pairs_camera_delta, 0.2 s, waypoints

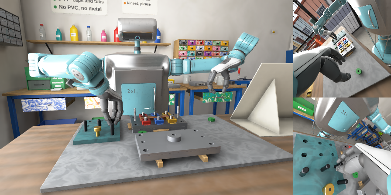R -126 86 580, 0 98 20, 57 -16 80, 5, tips 15 36 125, 24 57 126, 7 55 126. L 308 -33 678, 0 98 19, 96 -5 26, 41, tips 15 -18 124, 23 -74 126, 7 -74 125. Base. Camera 1136, 0 -98 -19

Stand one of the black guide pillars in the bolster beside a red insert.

R: position x=+0 y=+0 z=+0 grip=-5 thumb thumb_x=+1 thumb_y=+6 thumb_z=-3 index index_x=-1 index_y=-2 index_z=-2 middle middle_x=-1 middle_y=-2 middle_z=-2 | L: thumb thumb_x=-1 thumb_y=+1 thumb_z=+0 index index_x=+0 index_y=+0 index_z=+0 middle middle_x=+0 middle_y=+0 middle_z=+0 | base forward=+0 left=+0 turn_left=+0.0
